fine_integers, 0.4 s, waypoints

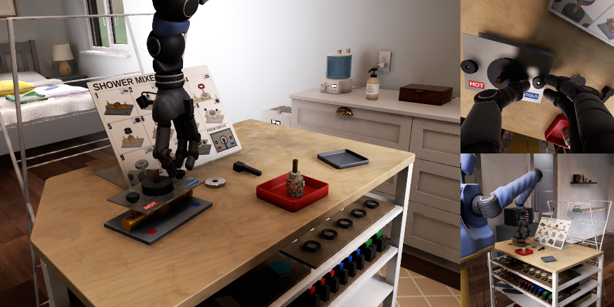R 780 43 103, 1 -3 -100, 12 -99 3, 25, tips 0 -25 177, 15 23 178, -15 23 178. Camera 233 694 420, 50 -80 -33, -85 -52 -4
77975,4334,10265,31078,1836,61,2525,0,-2461,17671,1517,2325,17780,-1517,2302,17833

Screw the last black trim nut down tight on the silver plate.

77875,4267,10061,27954,13769,270,2481,0,-2439,17662,1517,2332,17774,-1517,2291,17837
